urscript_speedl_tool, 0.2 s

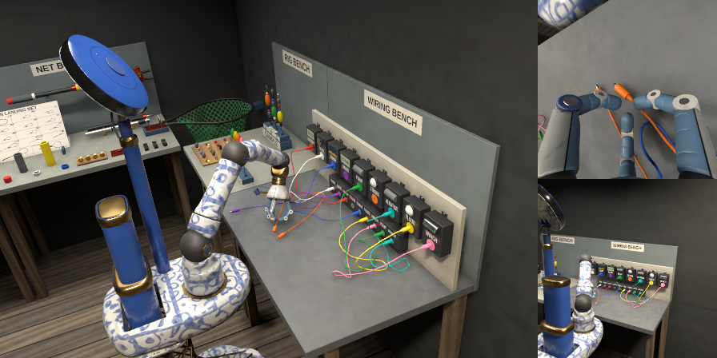R -80 1078 1572, -17 86 -49, 29 52 81, 19, tips 0 -18 132, 15 9 132, -15 9 132. Base. Camera 1930, -5 49 87, 99 10 0

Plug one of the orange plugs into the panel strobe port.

speedl(in_tool([-0.008, -0.021, 0.055, 0.02, 0.06, 0.02]), a=5)
rq_move(220)
set_thumb([0.000, 0.000, 0.000])
set_index([0.000, 0.000, 0.000])
set_middle([0.000, 0.000, 0.000])
set_base([0.000, 0.000, 0.00])
